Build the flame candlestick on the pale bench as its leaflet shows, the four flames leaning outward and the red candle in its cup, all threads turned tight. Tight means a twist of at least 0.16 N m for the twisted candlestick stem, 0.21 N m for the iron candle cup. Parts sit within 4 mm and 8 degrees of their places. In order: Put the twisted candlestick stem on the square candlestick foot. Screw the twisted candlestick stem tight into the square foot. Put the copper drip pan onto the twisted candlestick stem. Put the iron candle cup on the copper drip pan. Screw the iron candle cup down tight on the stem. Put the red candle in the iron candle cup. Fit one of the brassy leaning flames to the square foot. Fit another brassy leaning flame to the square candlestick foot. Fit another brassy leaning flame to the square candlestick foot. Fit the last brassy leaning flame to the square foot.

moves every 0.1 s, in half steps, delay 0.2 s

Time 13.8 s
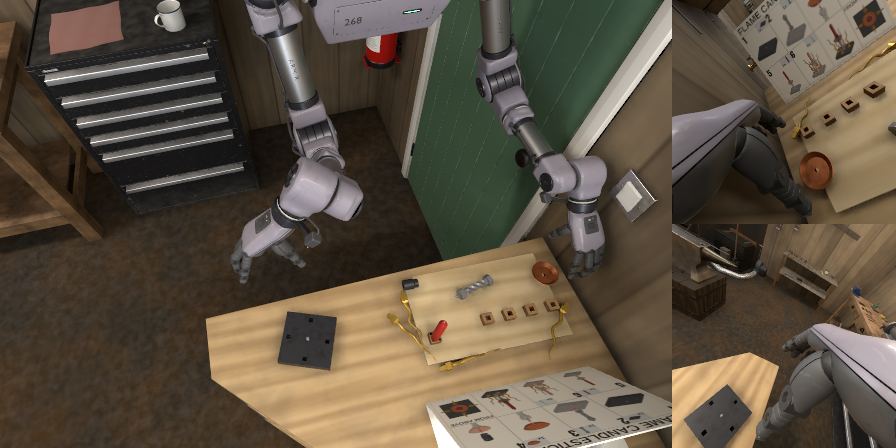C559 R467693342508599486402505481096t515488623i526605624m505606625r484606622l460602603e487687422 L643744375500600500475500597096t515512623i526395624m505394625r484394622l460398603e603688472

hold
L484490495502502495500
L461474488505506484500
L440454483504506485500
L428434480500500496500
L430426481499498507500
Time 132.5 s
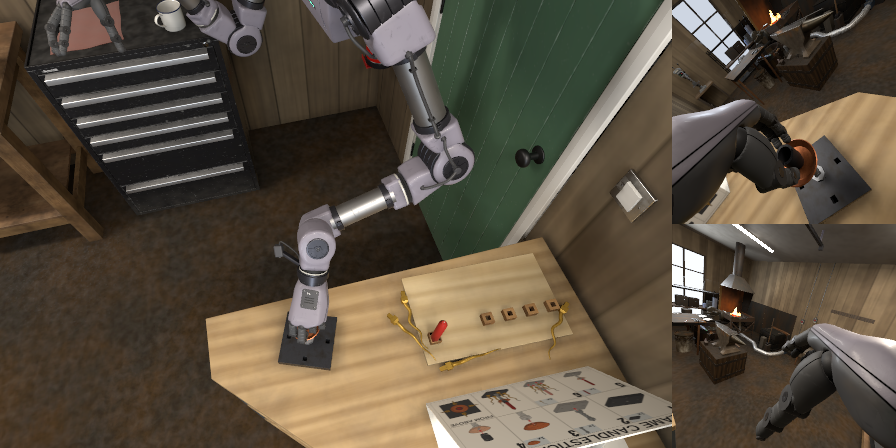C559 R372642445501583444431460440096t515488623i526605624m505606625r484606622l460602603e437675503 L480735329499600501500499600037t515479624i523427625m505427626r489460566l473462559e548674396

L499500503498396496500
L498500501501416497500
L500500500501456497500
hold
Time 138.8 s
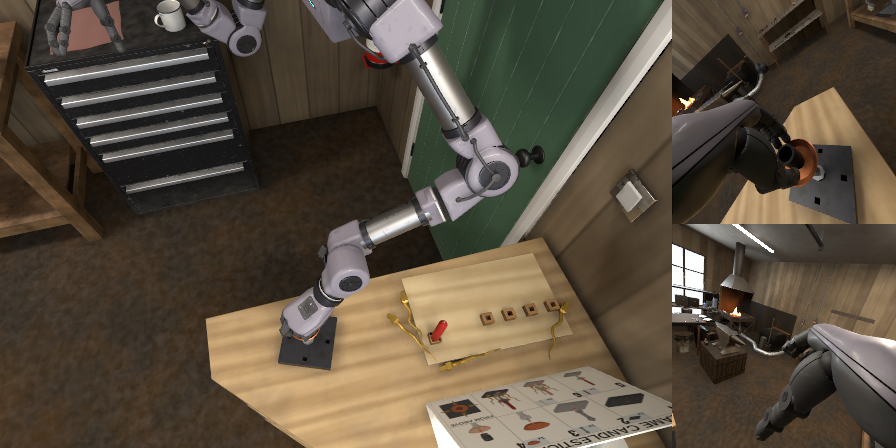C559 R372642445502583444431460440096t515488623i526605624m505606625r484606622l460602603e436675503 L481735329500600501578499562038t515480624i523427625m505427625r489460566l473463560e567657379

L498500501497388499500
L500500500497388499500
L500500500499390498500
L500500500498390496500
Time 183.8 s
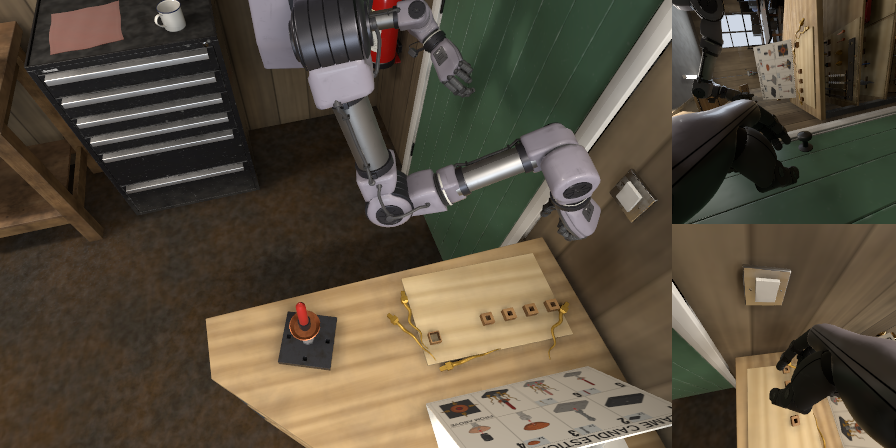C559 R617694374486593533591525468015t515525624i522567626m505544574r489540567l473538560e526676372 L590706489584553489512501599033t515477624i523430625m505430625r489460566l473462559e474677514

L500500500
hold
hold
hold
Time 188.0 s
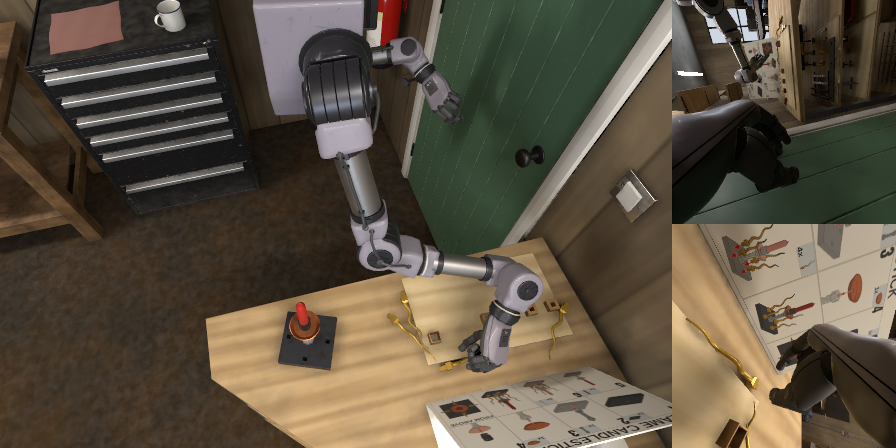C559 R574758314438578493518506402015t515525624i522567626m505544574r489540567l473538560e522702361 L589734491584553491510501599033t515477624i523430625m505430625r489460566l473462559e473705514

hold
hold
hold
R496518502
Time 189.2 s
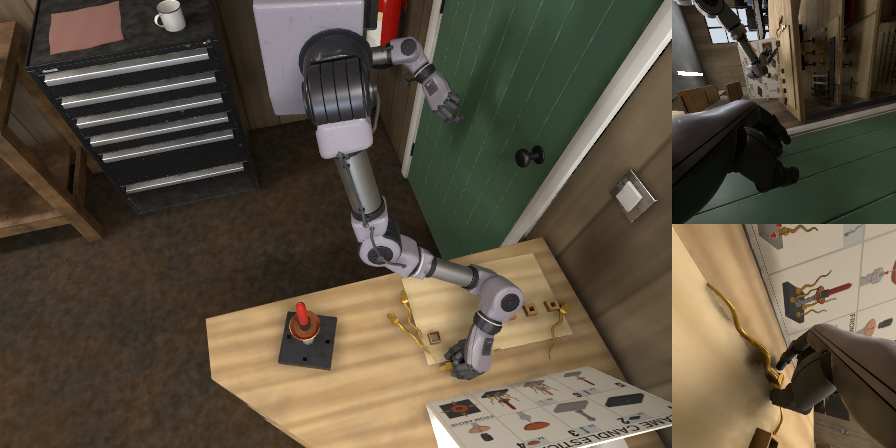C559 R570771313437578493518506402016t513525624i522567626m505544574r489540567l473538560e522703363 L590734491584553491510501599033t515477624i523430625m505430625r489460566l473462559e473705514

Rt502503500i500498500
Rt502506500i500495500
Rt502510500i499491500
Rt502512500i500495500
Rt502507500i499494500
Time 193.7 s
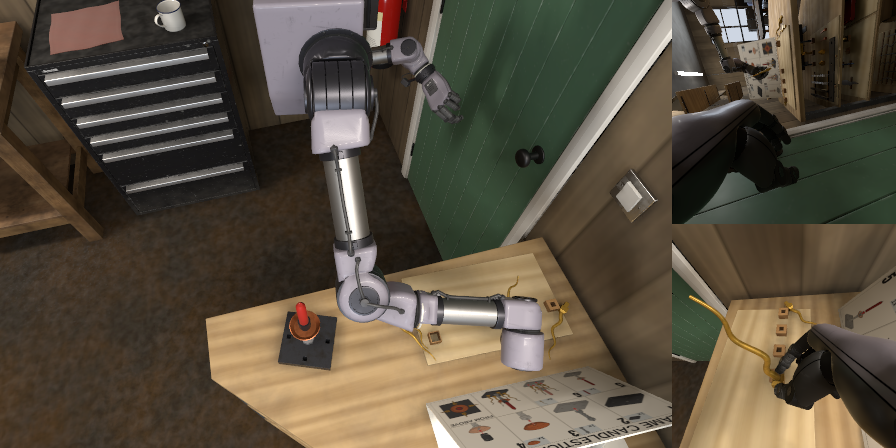C559 R596750337469575558594535506002t511534624i521558625m505545562r488543556l472540551e512683326 L590734491584553491510501599033t515477624i523430625m505430625r489460566l473462559e473705514

R511534513512494474500
R500540513506498486500
R496542513
R497526508
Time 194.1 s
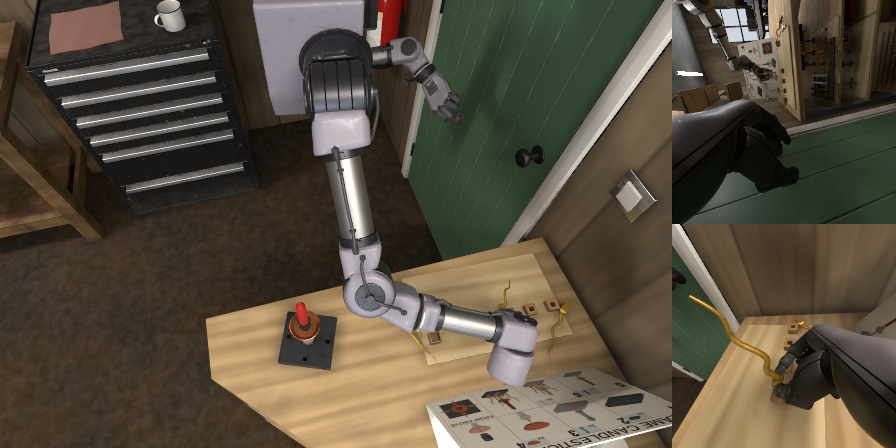C559 R598757340479574564598517514002t511534624i521558625m505545562r488543556l472540551e515687330 L590734491584553491510501599033t515477624i523430625m505430625r489460566l473462559e473705514

hold
hold
R500500500500500500500
hold
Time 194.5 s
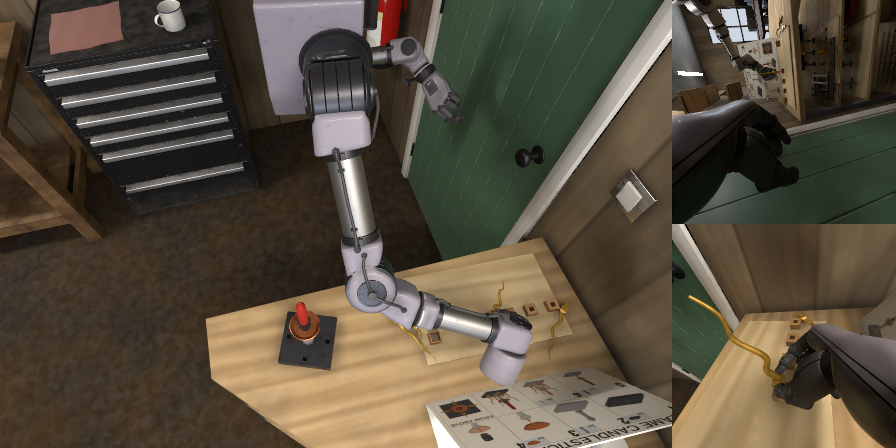C559 R598760341479574564598516513002t511534624i521558625m505545562r488543556l472540551e515688332 L590734491584553491510501599033t515477624i523430625m505430625r489460566l473462559e473705514

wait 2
R499500498500504500500
R497502499498510501500
R495502498499514503500
R495502498499516503500
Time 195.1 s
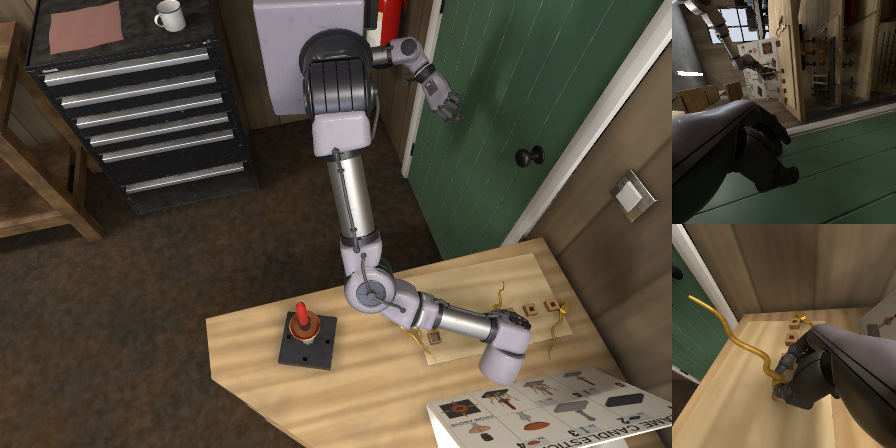C559 R598760341481574564598517510002t511534624i521558625m505545562r488543556l472540551e514688332 L590734491584553491510501599033t515477624i523430625m505430625r489460566l473462559e473705514

R497504499499512503500
R498508501
R500510500t509522492
R502510499
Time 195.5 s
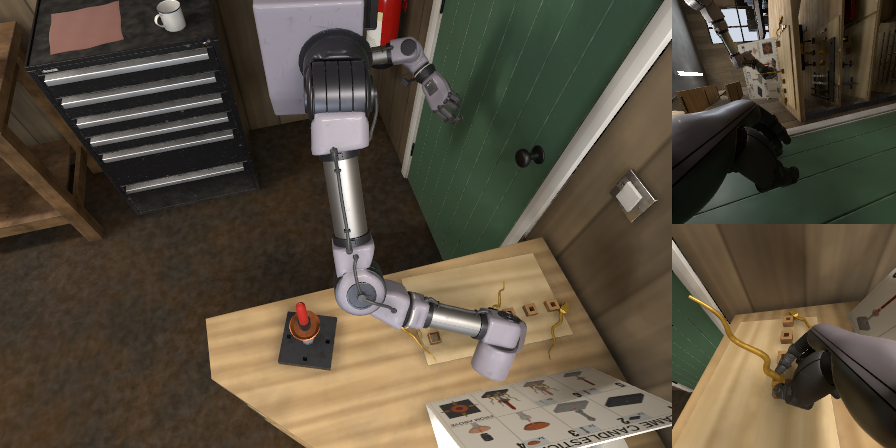C559 R597761341485574565598519502002t511534624i521558625m505545562r488543556l472540551e510688331 L589734491584553491510501599033t515477624i523430625m505430625r489460566l473462559e473705514

R500510500
R500510500
R500510500
R500510500
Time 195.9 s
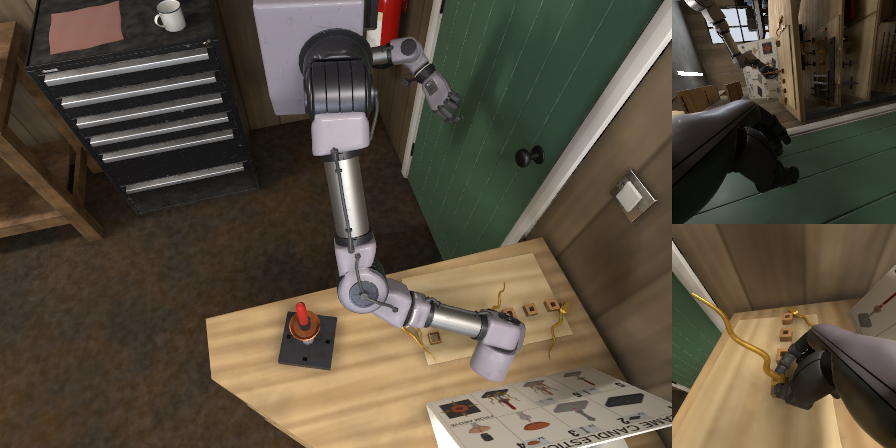C559 R597764341485574565598519502003t512534624i521558625m505545562r488543556l472540551e512689333 L590734491584553491510501599033t515477624i523430625m505430625r489460566l473462559e473705514

R500510500
R500510500
R500508500
hold
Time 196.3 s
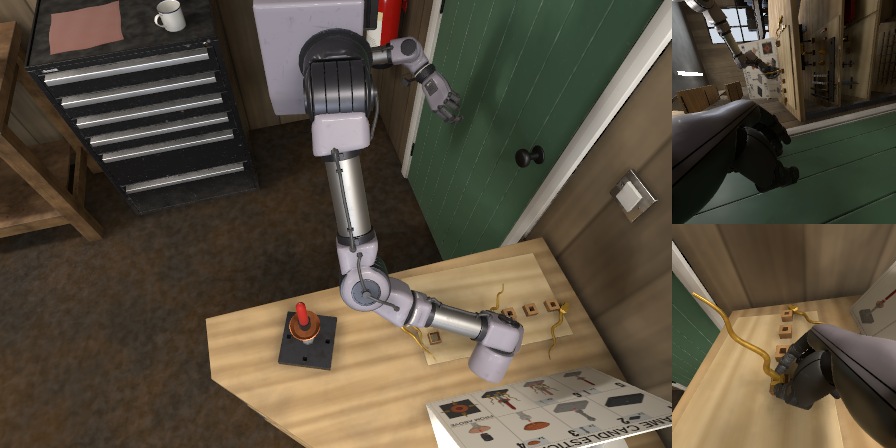C559 R597766341485574565598519502003t512534624i521558625m505545562r488543556l472540551e513690334 L590734491584553491510501599033t515477624i523430625m505430625r489460566l473462559e473705514

hold
R500500500
hold
hold
hold
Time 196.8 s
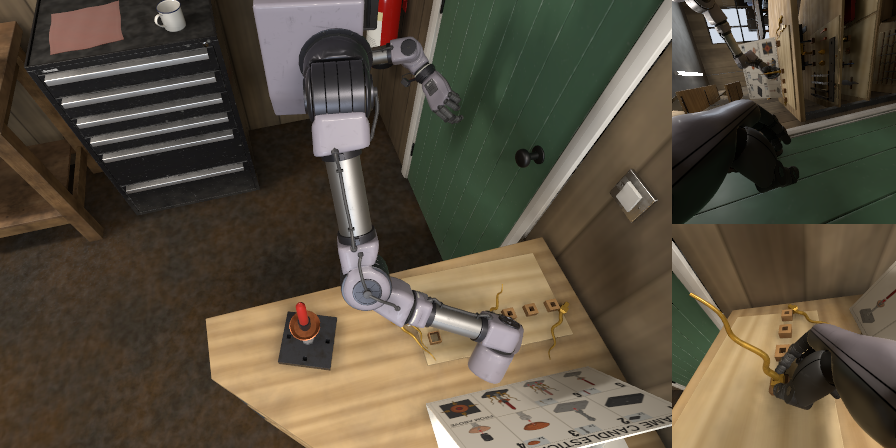C559 R597766341485574565598518502003t513533624i521558625m505545562r488543556l472540551e513690334 L590734491584553491510501599033t515477624i523430625m505430625r489460566l473462559e473705514

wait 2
Rt504511497i499487495
Rt500499500i500499500
Ri500501500
hold
Rt501500500i500501500
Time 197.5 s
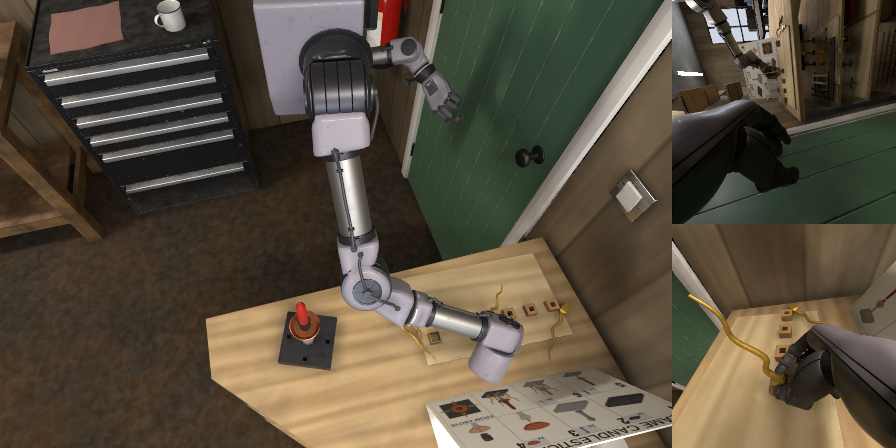C559 R597766341485574565598518502006t512531624i522559626m505545562r488543556l472540551e513690334 L590734491584553491510501599033t515477624i523430625m505430625r489460566l473462559e473705514

Ri500501500
R500500500t501496500i501505500m500500501
Rt502491500i501509500m500499505r500498505l500499504
Rt502493500m500498507r500499505l501497505
Rm500498508r500499505l501498506
Rt501500500i500501500m500500506r500499505l500499504
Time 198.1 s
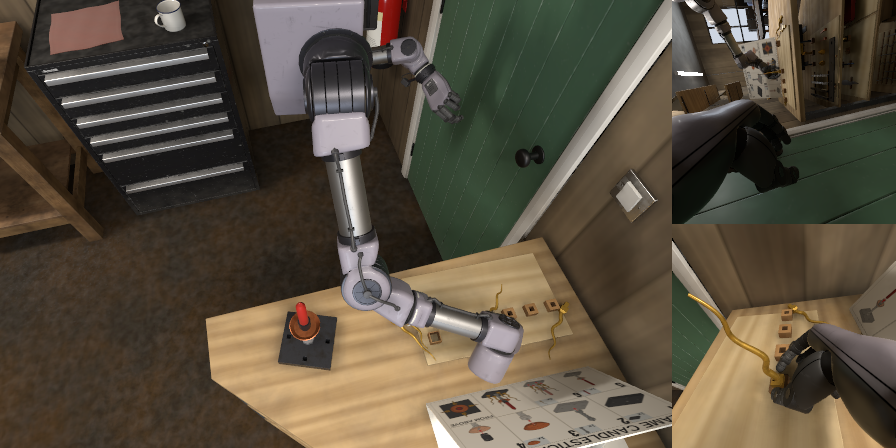C559 R597766341485574565598519502017t514524624i522568626m505544567r488542559l473539554e513690334 L590734491584553491510501599033t515477624i523430625m505430625r489460566l473462559e473705514

Rm500501504r500499505l500500503
Rr500499504l500500502
Rm500500501
Rm500500501l500500501
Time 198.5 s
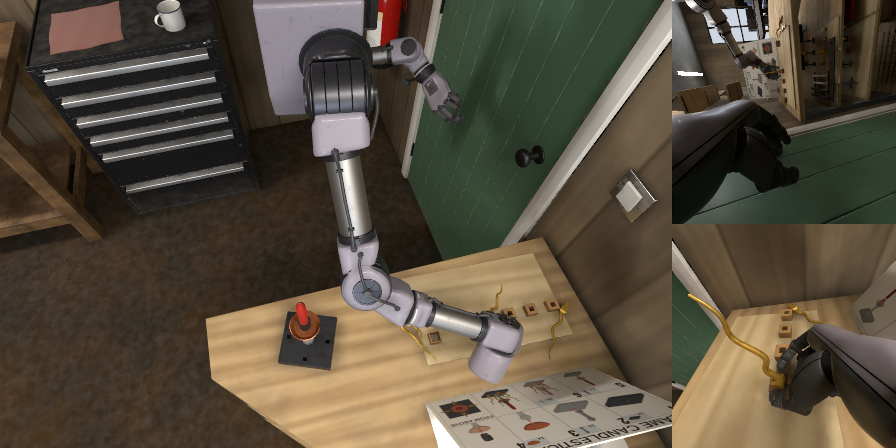C559 R597766341485574565598519502018t515524624i522569626m505544573r489540566l473538559e513690334 L590734491584553491510501599033t515477624i523430625m505430625r489460566l473462559e473705514

hold
R503480492
R506444481
R512434470494506505500
R512454462482516513500
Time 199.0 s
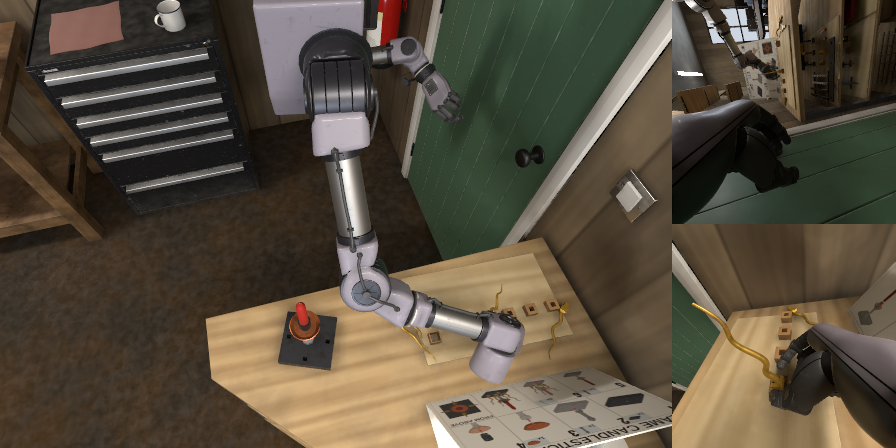C559 R598761339485574565598518502018t515524624i522569626m505544574r489540566l473538560e512688331 L590734491584553491510501599033t515477624i523430625m505430625r489460566l473462559e473705514

R514478466476524519500
R513494471476532519500
R515504477478540513500
R513512482479544508500
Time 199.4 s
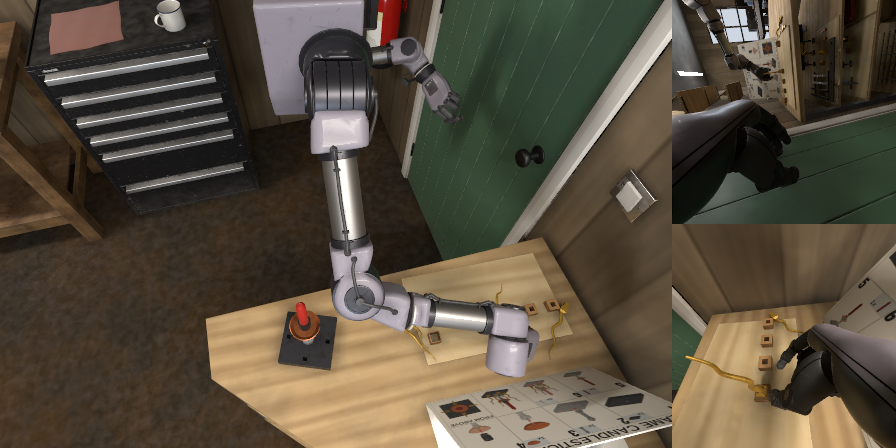C559 R601755331486582556594529482018t515524624i522569626m505544574r489540566l473538560e508685328 L590734491584553491510501599033t515477624i523430625m505430625r489460566l473462559e473705514

R510518484480546505500
R506524486484550504500
R499526489486552503500
R489524496487550504500
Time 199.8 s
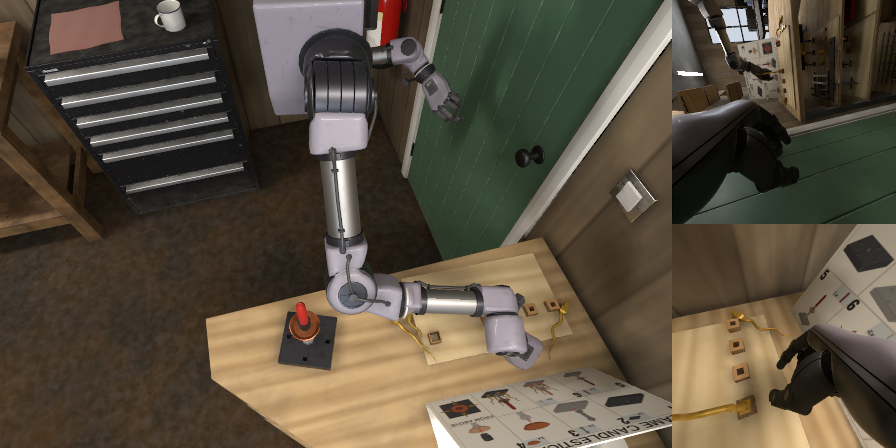C559 R604758327499588547580529447017t515524624i522569626m505544574r489540566l473538560e505691334 L590734491584553491510501599033t515477624i523430625m505430625r489460566l473462559e473705514

R477516503485550505500
R467504510481548503500
R456496520479542495500
R448488530479536488500
